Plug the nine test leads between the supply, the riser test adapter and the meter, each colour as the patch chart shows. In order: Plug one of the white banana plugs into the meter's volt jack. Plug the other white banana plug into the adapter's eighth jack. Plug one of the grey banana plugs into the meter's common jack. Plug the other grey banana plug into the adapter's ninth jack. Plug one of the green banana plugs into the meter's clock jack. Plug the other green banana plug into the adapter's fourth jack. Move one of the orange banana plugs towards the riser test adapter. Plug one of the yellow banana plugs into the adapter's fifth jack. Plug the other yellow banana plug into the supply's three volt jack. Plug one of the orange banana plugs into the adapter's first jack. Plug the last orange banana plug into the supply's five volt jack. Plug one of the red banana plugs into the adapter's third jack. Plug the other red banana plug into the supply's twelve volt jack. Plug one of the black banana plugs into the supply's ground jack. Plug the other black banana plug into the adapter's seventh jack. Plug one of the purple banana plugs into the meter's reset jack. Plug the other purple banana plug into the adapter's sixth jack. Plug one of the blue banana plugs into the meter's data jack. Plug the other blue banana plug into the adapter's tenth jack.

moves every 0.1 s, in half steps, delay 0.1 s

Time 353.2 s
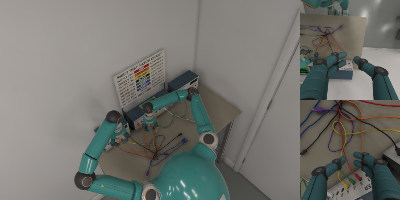C547 R479832483500600503401499510016t500483645i512516646m488516647e550771505 L436767417496600506421500439016t500517645i512484646m488483647e406741355

R606500513500556500500
R606500513500556498500
R608500513498556498500
R608502513498556500500
R606504513500556500500
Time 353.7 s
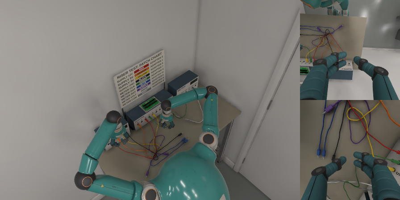C547 R509832487501600502420499560016t500483645i512516646m488516647e581770502 L436767417496600506421500439016t500517645i512484646m488483647e406741355

R600512513500552498500
R578540510498540498500
R550564506498526498500
R524566503500512498500
R506554502e500510504
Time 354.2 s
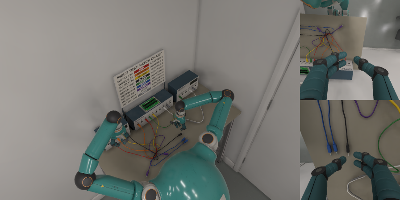C547 R527843489502600501443500582016t500483645i512516646m488516647e599773496 L436767417496600506421500439016t500517645i512484646m488483647e406741355

R500532500500500500500e494502504
hold
hold
hold
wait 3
R500498502
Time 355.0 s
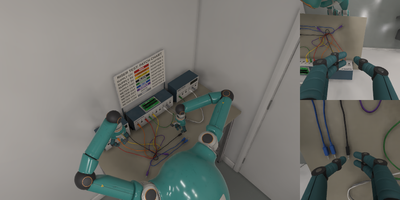C547 R527847489502600501443500582016t500483645i512516646m488516647e598773496 L436767417496600506421500439016t500517645i512484646m488483647e406741355

hold
hold
hold
R498514494t500497500i500503500m500503500
R498528490500498500500
R499536488
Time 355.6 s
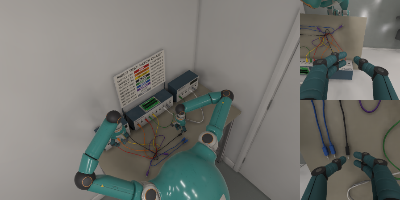C547 R527849488502600501443500582019t500481645i512517646m488517647e597774497 L436767417496600506421500439016t500517645i512484646m488483647e406741355

R496538490500498500500
R498534492
R500526496
R500520498
R500514500
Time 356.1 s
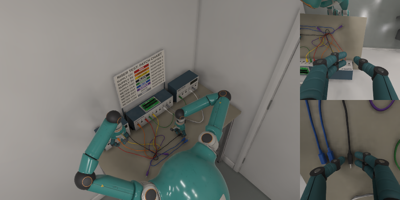C547 R527857486502600501442500582022t500480645i512519646m488519647e595777499 L436767417496600506421500439016t500517645i512484646m488483647e406741355

R500514500
Rm500499500
Rt500503500i500498500m500497499
Rt500506498i500495499m500494498
R500512500t500509497i500493498m500493498
R500504500t500508498i500494499
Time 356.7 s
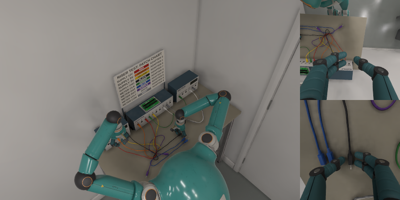C547 R527858486502600501442500582017t500482644i512517645m488515645e595777499 L436767417496600506421500439016t500517645i512484646m488483647e406741355

R500496498t500504500i500497500m500498500
Rt500496502i500502502m500502501
Rt500495502i500503501m500503501
R498504500t500497501i500502501m500501501
R498508500t500496501i500504501m500505501
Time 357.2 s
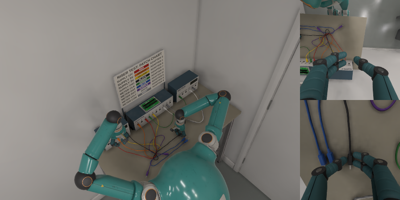C547 R526857486502600501442500582015t500483644i512516646m488515646e595777499 L436767417496600506421500439016t500517645i512484646m488483647e406740355

Rm500504501
Rt500496501i500504501
Rt500496502i500505502m500503501
Rt500495502
Rt500500502i500499502m500498501
Rt500502501i500497501m500496500
R502508500t500503501i500496501m500495500
Rt500505500i500495500m500495500
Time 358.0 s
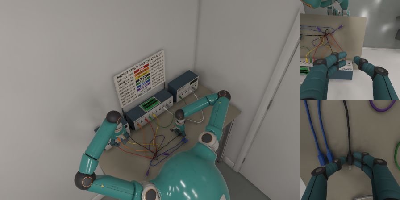C547 R526857486502600501442500582015t500483646i512515647m488514647e595777499 L436767417496600506421500439016t500517645i512484646m488483647e406740355

Rt500505500i500495500m500495500
Rt500505500i500495500m500495500
Rt500501500i500499500m500499500
Rt500511495i500492496m500492496
Rt500521489i500484492m500484492
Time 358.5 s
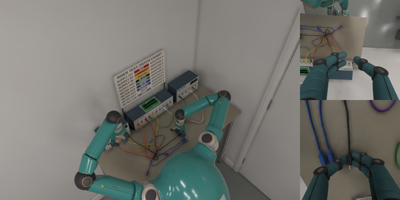C547 R526857486502600501442500582009t500485646i512512647m488511647e595777499 L436767417496600506421500439016t500517645i512484646m488483647e406741355

Rt500528484i500479489m500479489
Ri500480491
Rt500525486
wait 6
R500502502
R500478502
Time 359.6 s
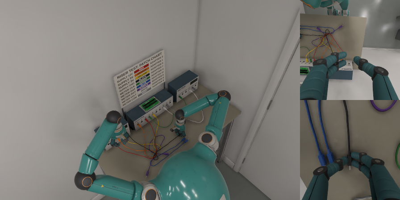C547 R526857486502600501442500582006t500487644i512510646m488510646e595777499 L436767417496600506421500439016t500517645i512484646m488483647e406741355

R500448502
R500422502500498500500
R498412504500492500500
R487430521500472500500
R476456539500452498500
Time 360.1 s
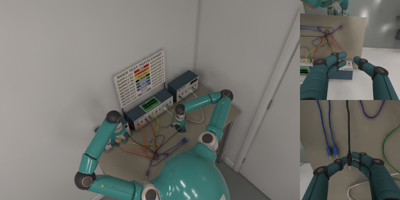C547 R526842486502600502440500580006t500487644i512511646m488510646e598773496 L436767417496600506421500439016t500517645i512484646m488483647e406740355

R472480545500442498500e477496511
R472494547500440500500e476494509
R472498549500440500500e477500511 L500500500
R472498549502438500500
R472500549502438500500
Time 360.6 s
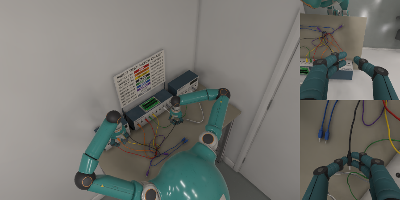C547 R518836500501600502406500534006t500487644i512511646m488510646e591772499 L436767417496600506421500439016t500517645i512484646m488483647e406741355

R472500547502440500500
R472498547502440500500
R472498547500438500500
R472500547500438500500
R472500549502440500500e467504510
